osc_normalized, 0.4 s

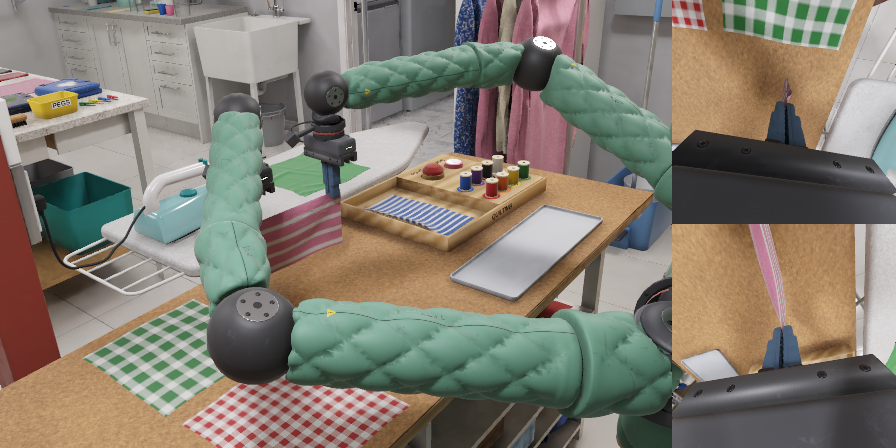R 797 51 166, 0 0 -100, 99 -15 0, 2. L 829 261 166, 0 0 -100, 99 -15 0, 2. Base. Camera -46 1071 706, 58 -70 -42, -79 -61 -5

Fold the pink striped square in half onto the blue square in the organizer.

[-0.150, -0.267, 0.021, -0.001, -0.002, -0.285, 0.90, 0.077, -0.325, 0.026, -0.002, -0.004, -0.282, 1.00, 0.000, 0.000, 0.000]
